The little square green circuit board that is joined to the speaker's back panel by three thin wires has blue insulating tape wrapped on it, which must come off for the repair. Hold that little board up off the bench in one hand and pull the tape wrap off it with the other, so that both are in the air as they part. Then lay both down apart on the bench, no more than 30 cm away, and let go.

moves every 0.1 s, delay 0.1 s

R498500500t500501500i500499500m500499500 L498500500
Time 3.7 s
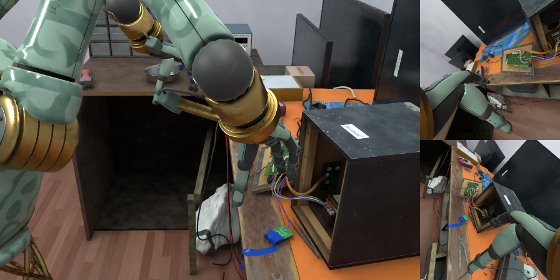C528 R515574356500600500570500572081t513490603i518589604m503590605e467502367 L481573434500600500430500428081t513510603i518411604m503411605e414516441

R501501502500497500500t500509501i500491501m500491500 L501501499499498498500
R505503507500493500500t500511501i500487501m500488500 L504503499498496494500
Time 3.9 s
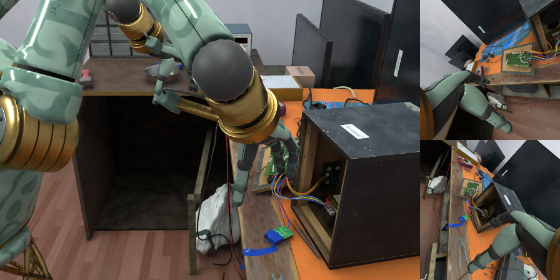C528 R515574356500600500569500572081t513491604i518588605m503589605e467502367 L481573434500600500431500428081t513510603i518411604m503411605e414516441

R510508515499486500500t500515501i500486501m500488500 L511506499497492487500
R515514524499477500500t500512500i500488500m500488500 L517510499495486480500
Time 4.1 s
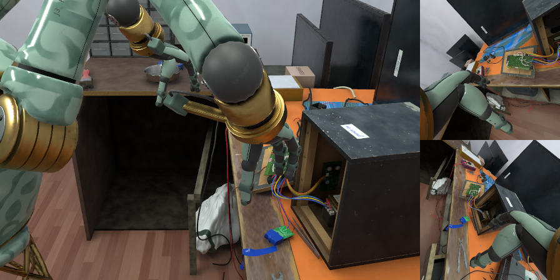C528 R517575358499600500564501577069t513499604i518578605m503580605e468502366 L483574433506600498434503425081t513510603i518411604m503411605e415516440

R518520533499469498500t500505500i500501500m500496500 L522514499493482474500
R518525539499465497500t500512500i500493500m500495500 L524516498492479469500
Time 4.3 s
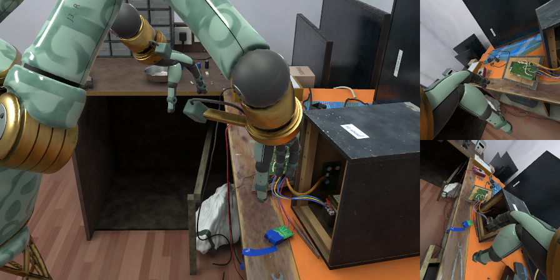C528 R521579364500600498547502588054t513506605i518571606m503574605e473504366 L488576433523597496444510418081t513510603i518411604m503411605e416517440

R515528543500463495500t500504500i500497500m500496500 L522517497491478466500
R511529543501462494500i500497500m500495500 L518517496491479466500e524530494
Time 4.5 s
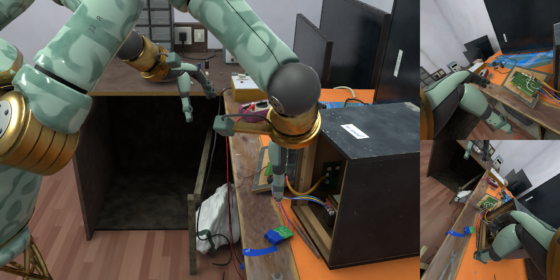C528 R525585373502600498522502598049t513510605i518571606m503573605e479509367 L495580433546589496461516409081t513510603i518411604m503411605e420520438

R507528541502464493500t500503500i500499500m500498500 L514516496491480465500
R505526536502468493500t501519497i500489499m500494499 L511515496490481465500e523544493
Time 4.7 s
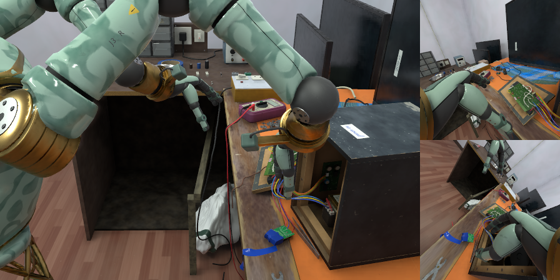C528 R528591382507600500494501600046t513511605i518569606m503569605e485515369 L500583432567574499480517404081t513510603i518411604m503410605e425526437

R503521528502475494500t500500499i500500499m500499500 L507514495491483467500e519553496
R500514518502484496500t500495500i500501500m500499500 L504513495492484470500e514557495
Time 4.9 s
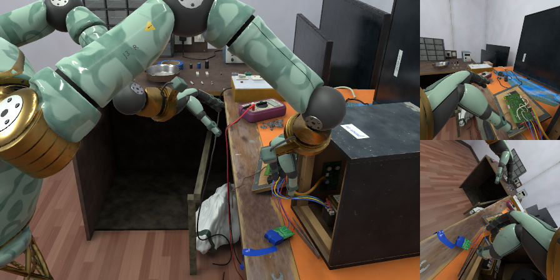C528 R530597390511599503472501596033t513520604i518564605m504567605e489521371 L503586431584555505497513401081t513510603i518411604m503410605e430534435

R499507509501492498500 L502510496493487476500e509546493
R498502503500497499500 L500506498496492484500e504529492
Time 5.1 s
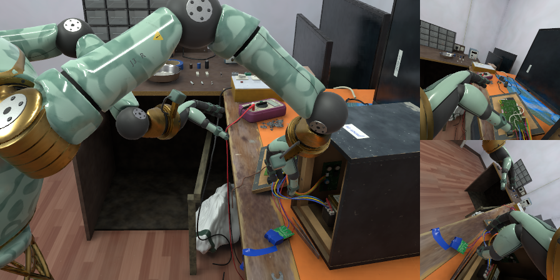C528 R530599393513599505462500593041t513514604i518567605m504567605e491525372 L504588430592537512511506401081t513510603i518411604m503410605e433546434

Rt500498500 L498503499498496491500
hold
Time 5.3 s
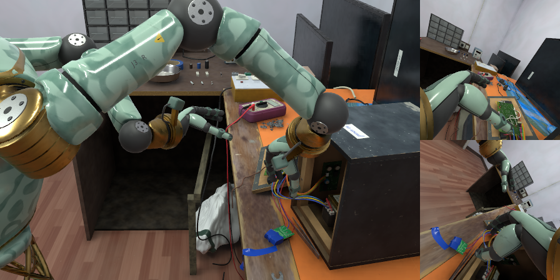C528 R530600393513599505461501592044t513511604i518568606m504567605e491526373 L505589430595528516516502401081t513510603i518411604m503410605e434553433

hold
L499500501
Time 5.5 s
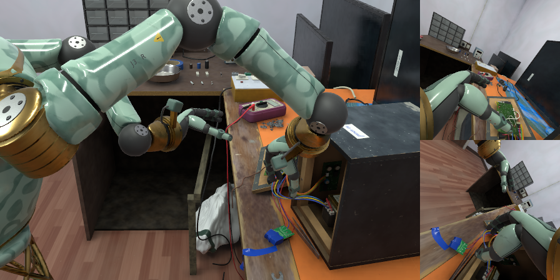C528 R530600393513599505461500592044t513511604i518568606m504567605e491526373 L504589430595526516517501401081t513510603i518411604m503410605e434554432

hold
hold
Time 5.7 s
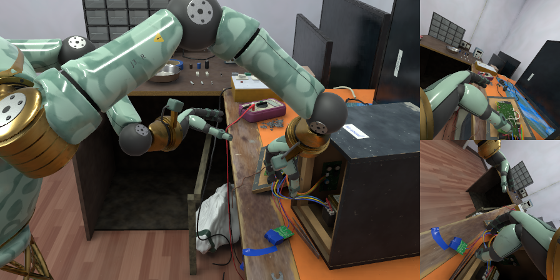C528 R530600393513599505461501592044t513511604i518568606m504567605e491526373 L505589430595526516517501401081t513510603i518411604m503410605e434554432

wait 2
R497498499 L496499500
hold
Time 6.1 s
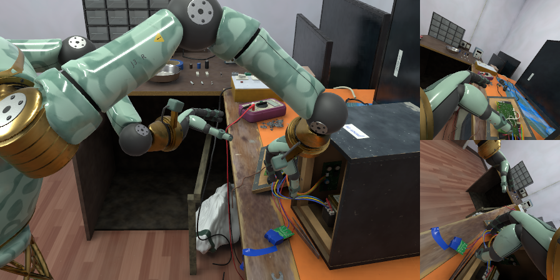C528 R530600393513599505461500592044t513511604i518568606m504567605e491526373 L505589430595526516517501401081t513510603i518411604m503410605e434554432

R497499500
R497500500
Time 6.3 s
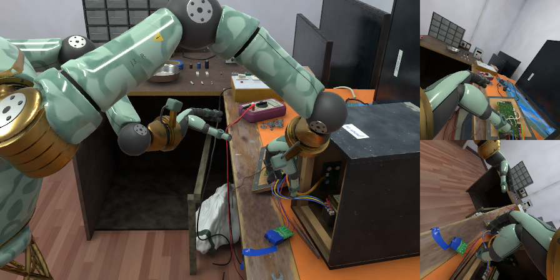C528 R530599393513599505461500592044t513511604i518568606m504567605e491525373 L504589430595526516516501401081t513510603i518411604m503410605e434554433

hold
R498500500
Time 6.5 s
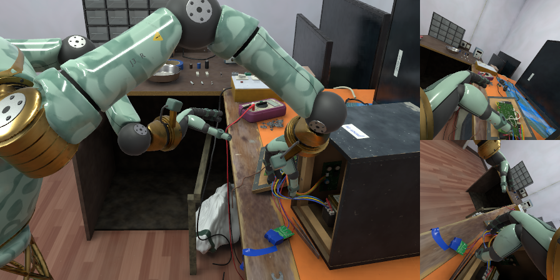C528 R530599393513599505461500592044t513511604i518568606m504567605e491525373 L504589430595526516517501401081t513510603i518411604m503410605e434554433

R498505500e503510499 L498505500e501506498
R498513500e503518499 L498513500e501515498
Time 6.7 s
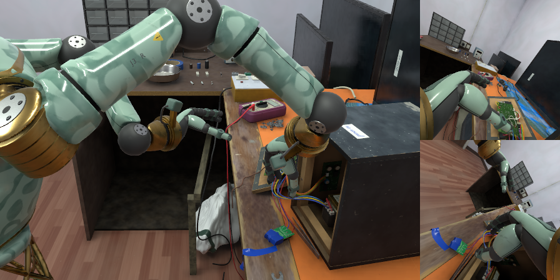C528 R530600393513599505461500592044t513511604i518568606m504567605e491525373 L504589430595526516517501401081t513510603i518411604m503410605e434554433

R498519500e503524500 L499519500e500522499
R498523500e503526500 L499523500e501524498
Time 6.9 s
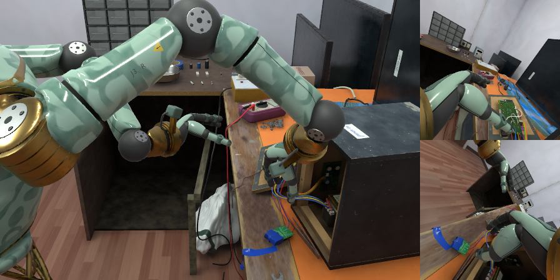C528 R530603393513599505461500592044t513511604i518568606m504567605e491528373 L504593430595526516517501401081t513510603i518411604m503410605e434556432

R498523499e503527500 L498523500e501524498
R498519499e502525500 L498519500e500522500
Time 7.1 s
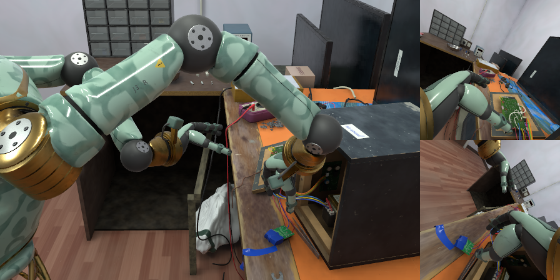C528 R530609393513599505461501592044t513511604i518568606m504567605e491533373 L504599430595526516517501401081t513510603i518411604m503410605e434561432

R498511500e501518500 L498511500e500515500
R498503500
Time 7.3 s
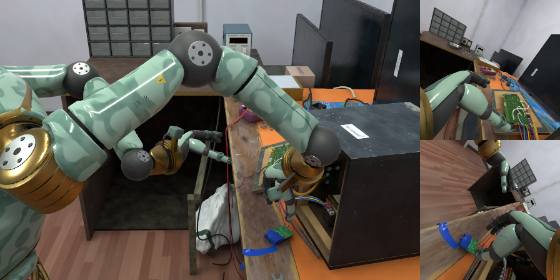C528 R530613393513599505461500592044t513511604i518568606m504567605e491538373 L504603430595527516517501401081t513510603i518411604m503410605e434566432

hold
hold
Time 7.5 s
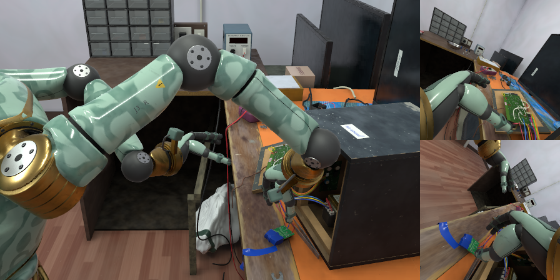C528 R530613393513599505461500592044t513511604i518568606m504567605e491539373 L504603430595526516517501401081t513510603i518411604m503410605e434567433

hold
hold
R499503500
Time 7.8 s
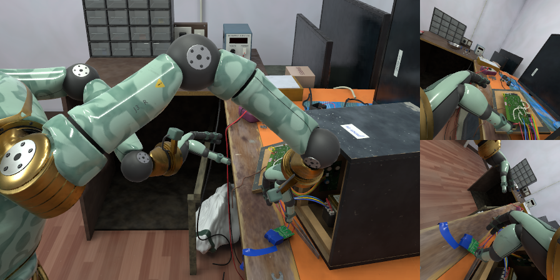C528 R530613393513599505461500592044t513511604i518568606m504567605e491539373 L504603430595526516517501401081t513510603i518411604m503410605e434567433

R499506501 L498500500
R501512502501500501500
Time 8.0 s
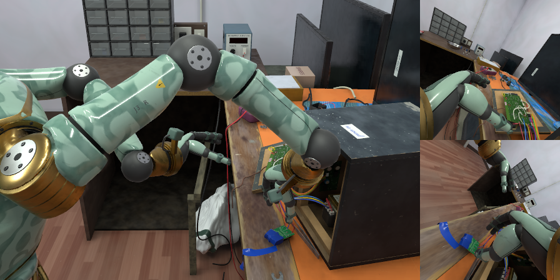C528 R530614393513599505461500592044t513511604i518568606m504567605e491539373 L504603430595526516517501401081t513510603i518411604m503410605e434567433

R502517503
R503520503500500501500
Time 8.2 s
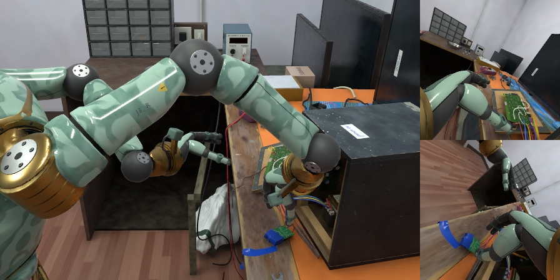C528 R530616394512599506461500592044t513511604i518568606m504567605e492542373 L504603430595526516517501401081t513510603i518411604m503410605e434567433

R503521504500500501500
R501519503500501501500
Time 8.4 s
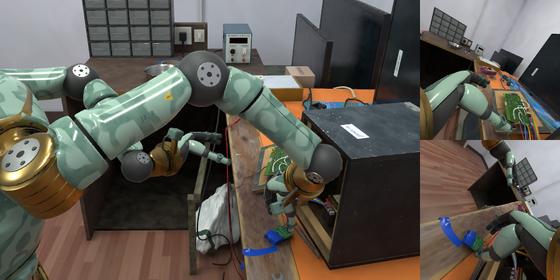C528 R532621395511599506461499592044t513511604i518568606m504567605e494546373 L504603430595527516517501401081t513510603i518411604m503410605e434567433

R500515502
R499511500500500500500
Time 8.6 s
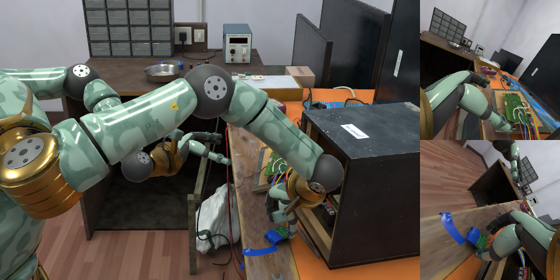C528 R532625395510599506462499592044t513511604i518568606m504567605e496550373 L504603430595527516517501401081t513510603i518411604m503410605e434567433

R498508500
R498505500
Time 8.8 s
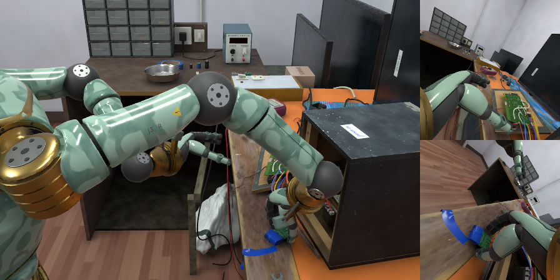C528 R533628396510599505462499592044t513511604i518568606m504567605e496552373 L504603430595526516517501401081t513510603i518411604m503410605e434567433

hold
R499505500
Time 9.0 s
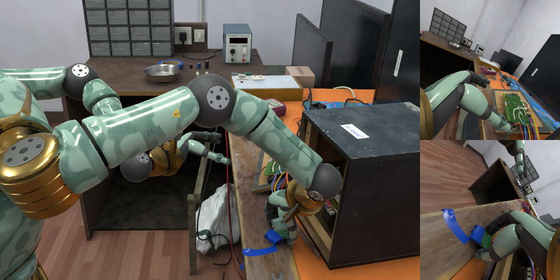C528 R532628396510599506462499592045t512510604i517567606m504567605e496552373 L504603430595526516517501401081t513510603i518411604m503410605e434567433

Rt501501500
hold
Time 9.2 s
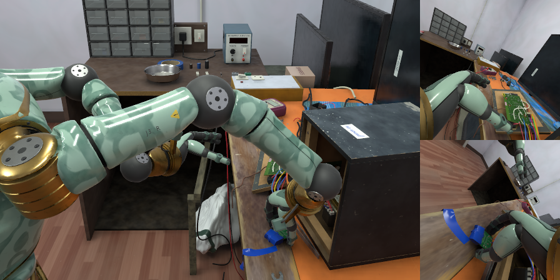C528 R532628396510599506462499592045t512510604i517567606m504567605e497553373 L504603430595526516517502401081t513510603i518411604m503410605e434567432

Ri501500500
R499504499t501505501i500496500m500496500
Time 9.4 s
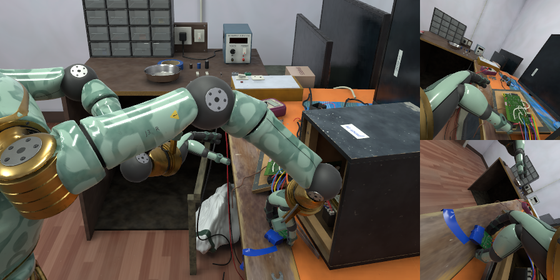C528 R532628396510599506462499592045t512510604i517567605m504567605e497553373 L504603430595526516517502401081t513510603i518411604m503410605e434567432

R498502500500501501500t500513500i500488500m500488500
R498500500499501502500m500488500
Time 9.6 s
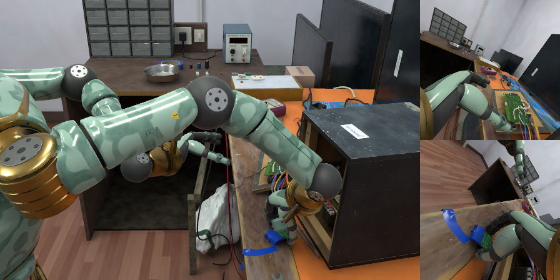C528 R532628396510599505462499592043t512510604i518566606m504565605e497553373 L504603430595526516517501401081t513510603i518411604m503410605e434567432

R498500500t501512500i500494500m500495500
Rt501500500
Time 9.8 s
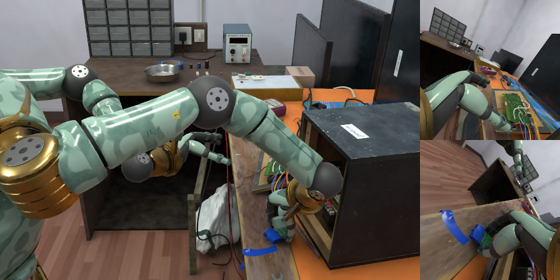C528 R532628396508600505462499593029t512518605i518559606m503559606e496553373 L504603430595527516517501401081t513510603i518411604m503410605e434568432

Rt501506498i500494498m500497498
R497501499t501513496i500490497m500493497
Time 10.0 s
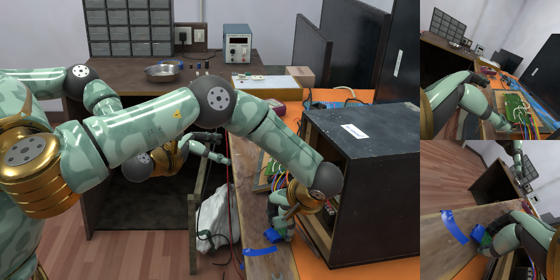C528 R532628396508600505462499593029t513518605i518559606m503560606e496553373 L504603430595527516517501401081t513510603i518411604m503410605e434567432

Rt501518495i500487496m500492497
Ri500490497
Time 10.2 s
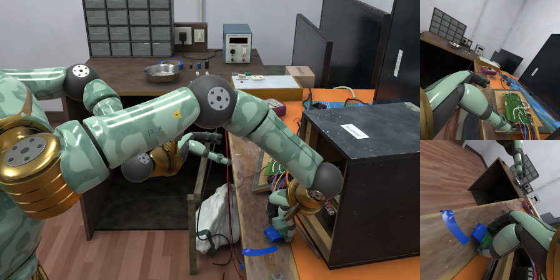C528 R532628396509600505462499593024t512520604i518556605m503557604e496553373 L504603430595527516516501401081t513510603i518411604m503410605e434567432

Rt502516496i499489497m500495499
hold
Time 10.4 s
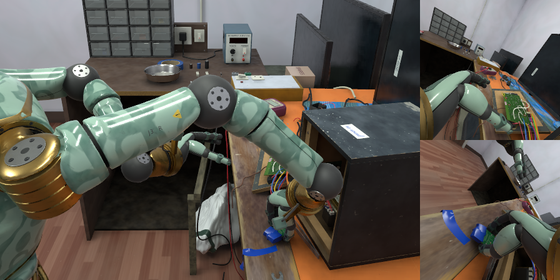C528 R532628396509600505463499593021t512522604i518555604m503556604e496553373 L504603430595526516516501401081t513510603i518411604m503410605e434567432

hold
R498501499t502517496i500489497m501494499 Li499500500m500506500
